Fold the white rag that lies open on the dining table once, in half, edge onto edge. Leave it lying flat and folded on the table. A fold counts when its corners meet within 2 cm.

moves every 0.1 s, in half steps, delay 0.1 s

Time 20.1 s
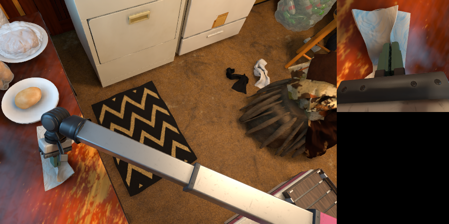C563 R416708292484579440428449452002e448669311

R568442535523512460500
R578466541518502467500
R583492541503498494500
R580514540488500520500
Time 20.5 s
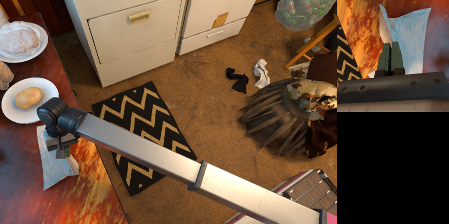C563 R429697299501589454414478454002e452654311

R573530537478500542500
R563534531473500554500
R551536526469500559500
R541536520466500562500
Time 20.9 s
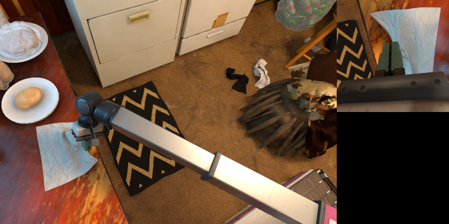C563 R445703307479579442424450458002e477664323

R529534516465502565500
R523534512466502562500
R518532508466500562500
R516528507466500562500
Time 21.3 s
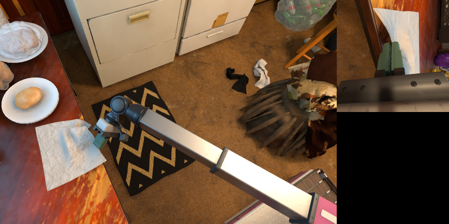C563 R451712311450545426456413476002e498688333

R509522504472500552500
R505514502480500539500
R503506501488500520500
hold
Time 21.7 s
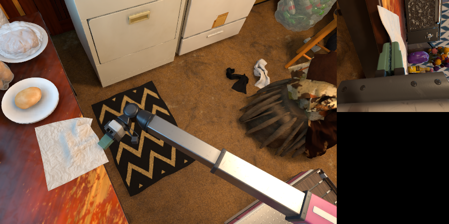C563 R453718312439508421493400496002e504710337

hold
R503494498
hold
hold
R502496499501500502528
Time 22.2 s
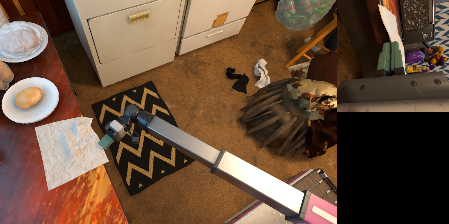C563 R454718312439505421495400498002e504712337

hold
R502494499500500500500
hold
hold
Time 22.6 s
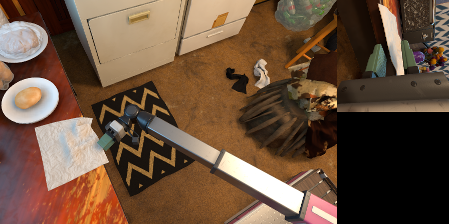C563 R454718312439505421495400498030e504712337

hold
R511494508500504500512
R529494523502508499500
R535486542507518492514
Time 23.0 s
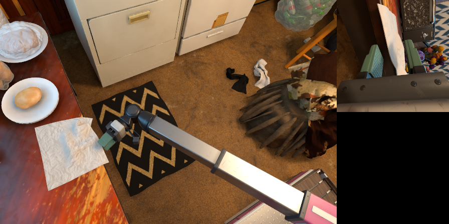C563 R455718313438505422495400498042e505711337

R523470561516532480500
R503454574526538469504
R482440579532536459500
R460442575533530456500
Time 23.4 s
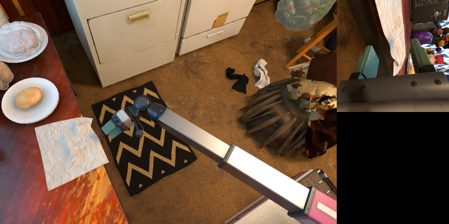C563 R458712327425527440476404486060e515699341

R442448572532522459500
R439462559526514469500
R449474540518508479500
R470484519509504488500
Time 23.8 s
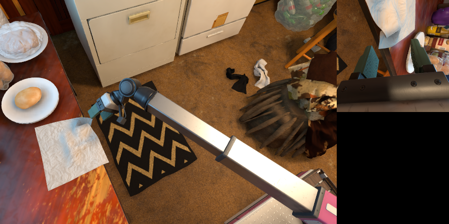C563 R446703341429558460449418473060e503675346

R488490507
R500496500502500499500
hold
hold
